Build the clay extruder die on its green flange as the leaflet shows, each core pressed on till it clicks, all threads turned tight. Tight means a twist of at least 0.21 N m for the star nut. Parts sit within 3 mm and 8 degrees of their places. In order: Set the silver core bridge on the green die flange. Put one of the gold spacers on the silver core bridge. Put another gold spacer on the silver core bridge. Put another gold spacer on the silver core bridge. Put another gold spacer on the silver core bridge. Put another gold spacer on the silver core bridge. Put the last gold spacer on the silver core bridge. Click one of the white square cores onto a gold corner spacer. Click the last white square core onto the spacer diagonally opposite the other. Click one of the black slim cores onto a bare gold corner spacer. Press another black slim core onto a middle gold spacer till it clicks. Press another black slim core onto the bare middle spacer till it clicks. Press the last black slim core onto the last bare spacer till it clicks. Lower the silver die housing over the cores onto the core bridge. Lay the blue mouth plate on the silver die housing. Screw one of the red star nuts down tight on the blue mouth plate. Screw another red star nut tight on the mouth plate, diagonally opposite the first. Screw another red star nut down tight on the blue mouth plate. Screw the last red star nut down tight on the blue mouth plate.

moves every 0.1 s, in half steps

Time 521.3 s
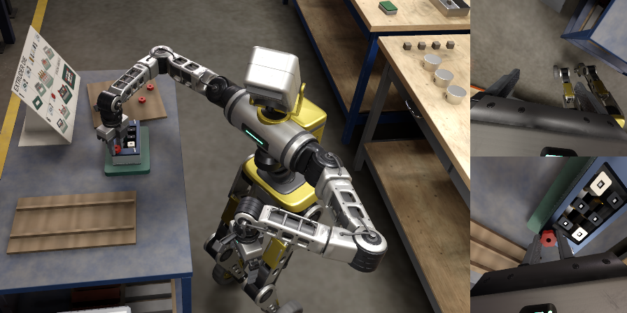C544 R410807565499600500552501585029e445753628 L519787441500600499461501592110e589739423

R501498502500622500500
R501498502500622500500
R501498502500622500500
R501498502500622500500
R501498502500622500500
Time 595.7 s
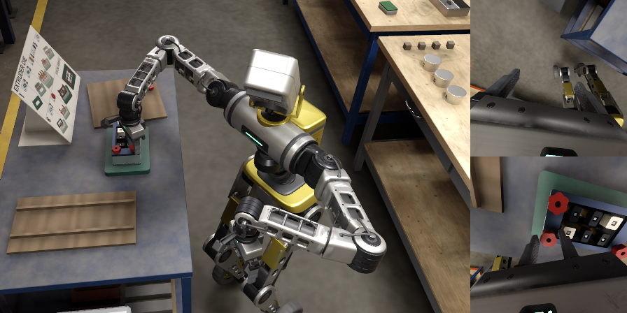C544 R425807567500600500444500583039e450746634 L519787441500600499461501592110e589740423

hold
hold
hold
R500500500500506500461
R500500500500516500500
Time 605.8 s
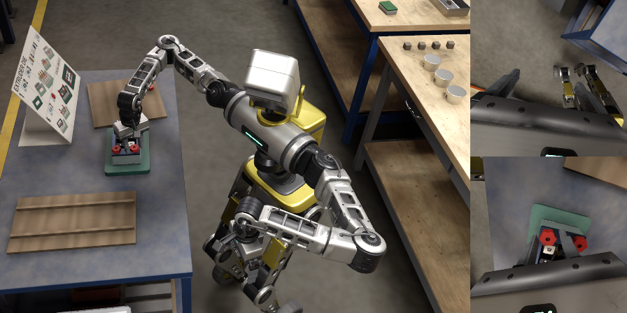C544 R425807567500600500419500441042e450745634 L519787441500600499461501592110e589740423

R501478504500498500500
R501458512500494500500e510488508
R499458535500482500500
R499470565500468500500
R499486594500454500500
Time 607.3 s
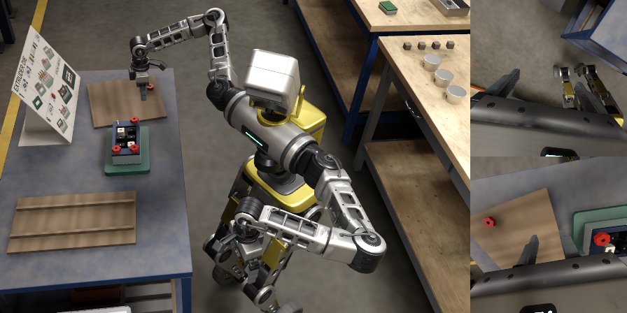C544 R424801639500600499529499404042e492725649 L519787441500600499461501592110e589740423

R498504621502436499500e509528510
R496504621502438501500e500528508
R495506619502440501500e489528507
R497512609502444499500
R498522590500452500500
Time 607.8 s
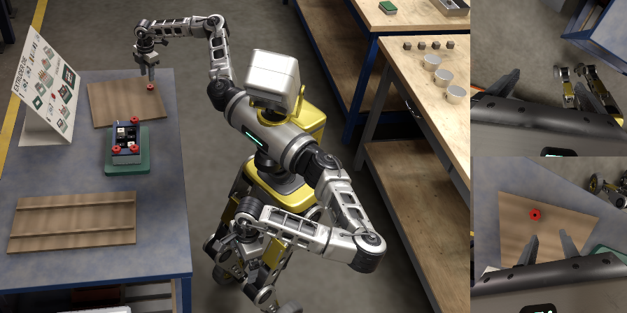C544 R423803670500600500575500433042e491733651 L519787441500600499461501592110e589740423

R497540559500468500500
R497554528502484499500
R498550507
R499534502502498501500
R498518501
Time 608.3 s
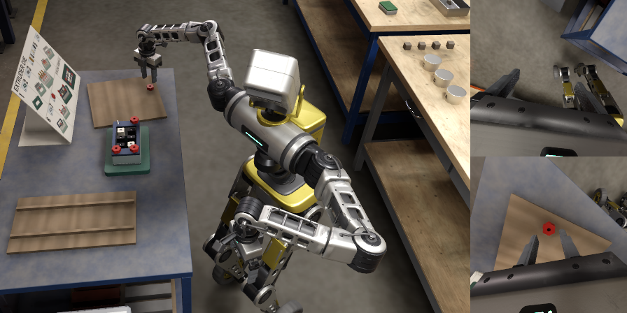C544 R423813679500600500584500446042e487739652 L519787441500600499461501592110e589740423

R499508498
R499502498
hold
hold
R499524498
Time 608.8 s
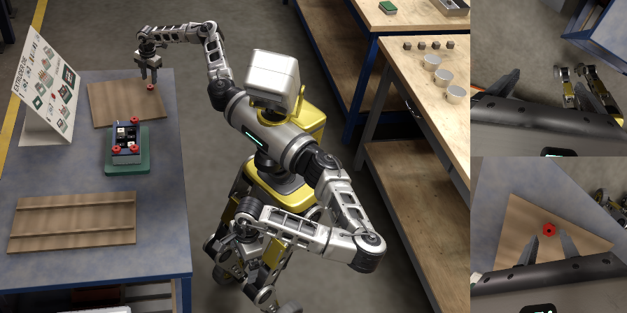C544 R423815679500600500584500446042e487739652 L519787441500600499461501592110e589740423

R499546498499498498500
R499548498
R500534500e496522501
R500518500e500512500
Re500504500
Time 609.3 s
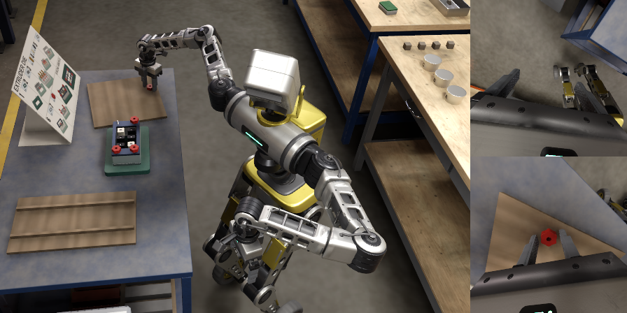C544 R423824679500600500584500446042e485744652 L519787441500600499461501592110e589740423

hold
hold
R500500500500500500460
R500500500500500500460
R500500500500500500463
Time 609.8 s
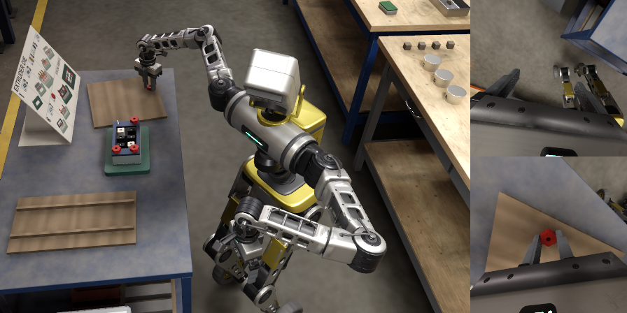C544 R423824678501600500584500446029e485744652 L519787441500600499461501592110e589740423

hold
R500496500
R500476500
R499452498500498500500
R499428490500492500500
R496418476498480501500
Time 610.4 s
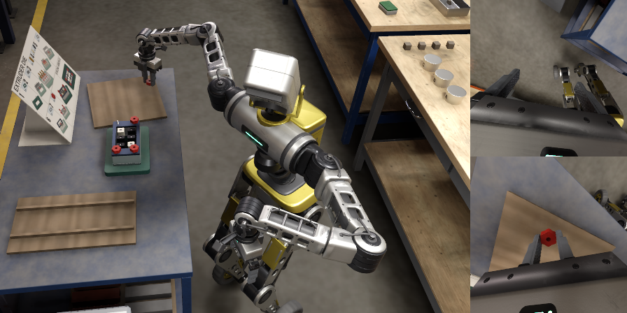C544 R423815678500600500586500449029e487740652 L519787441500600499461501592110e589740423

R488432447498454501500
R480452418500428500500e508482498
R474464399500412500500e501490498
R473468393500406500500e491498498
R472478391498406499500e481504497
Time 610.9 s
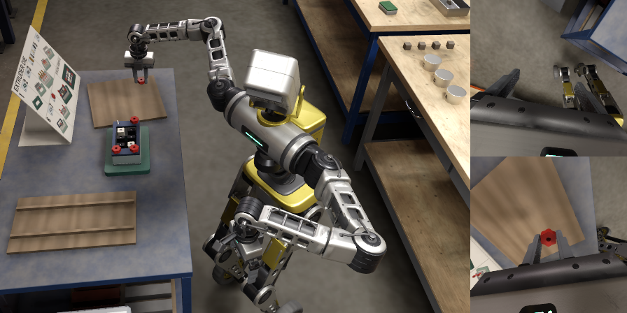C544 R418801656500600500599500511029e489735651 L519787441500600499461501592110e589740423

R474488391498406499500e470508496
R474496391498404501500e463510494
R472500391500404500500e456512491
R474502391500406500500e447518488
R472500391498406501500
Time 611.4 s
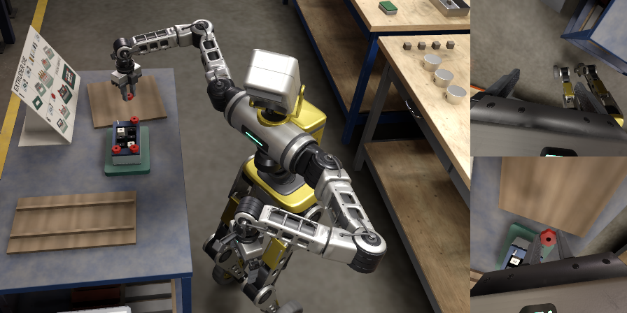C544 R411800630501600500561499579029e478738649 L519787441500600499461501592110e589740423

R474500399498410501500
R478500406500418500500
R483506424500434500500
R487510444500450500500
R491514467498470501500
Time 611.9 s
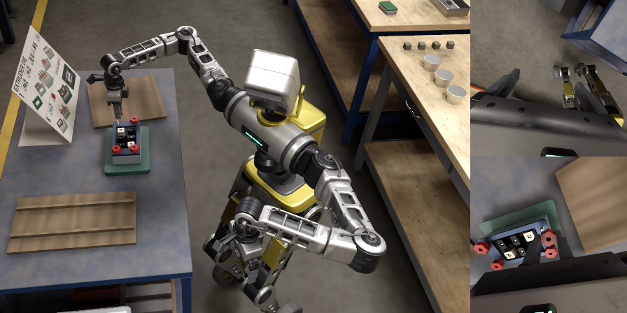C544 R405801605501600500489500599029e465742644 L519787441500600499461501592110e589740423

R496514485498488501500
R499510496500496500500
hold
hold
R500500500
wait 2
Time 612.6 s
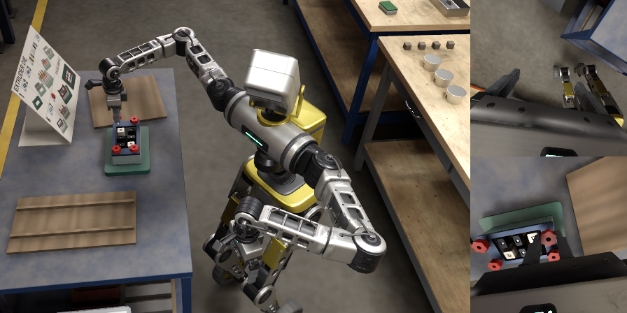C544 R404803603500600500483500599029e464742643 L519787441500600499461501592110e589740423

R500510500
R498518501
R498520501
R500516500
hold
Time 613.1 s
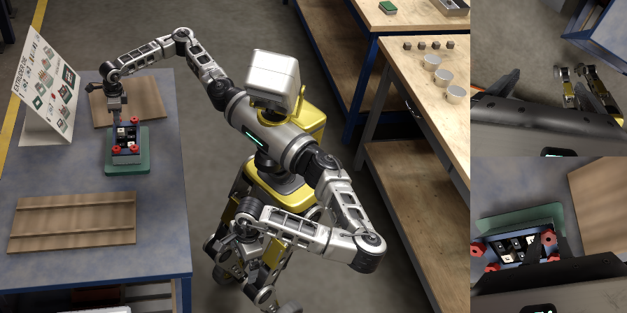C544 R404806603501600500483500599029e463742643 L519787441500600499461501592110e589740423

hold
hold
R498508501501528502500
R498508501501560502500
R498508501500588500500e500502500
R499508502500606500500e500504500
